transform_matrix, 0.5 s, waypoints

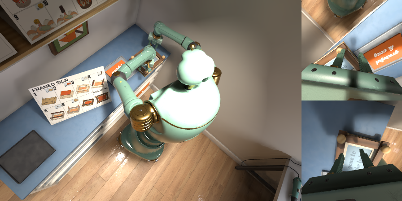R 571 -282 873, -1 0 -100, -76 -65 1, 48. L 420 -89 879, 0 0 -100, 57 82 -1, 41. Base. Camera -36 485 1986, 18 -39 -90, -54 -80 24
right matrix: 0.649 -0.761 -0.009 0.571 -0.761 -0.649 0.000 -0.282 -0.006 0.007 -1.000 0.873; gripper: 0.048
left matrix: -0.819 0.574 -0.005 0.420 0.574 0.819 -0.004 -0.089 0.002 -0.006 -1.000 0.879; gripper: 0.041
base: 0.000 0.000 0.000

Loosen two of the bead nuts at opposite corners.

right matrix: -0.176 -0.984 0.000 0.612 -0.984 0.176 -0.001 -0.298 0.001 -0.001 -1.000 0.874; gripper: 0.047
left matrix: -0.161 0.987 -0.006 0.412 0.987 0.161 -0.006 -0.126 -0.005 -0.007 -1.000 0.876; gripper: 0.045
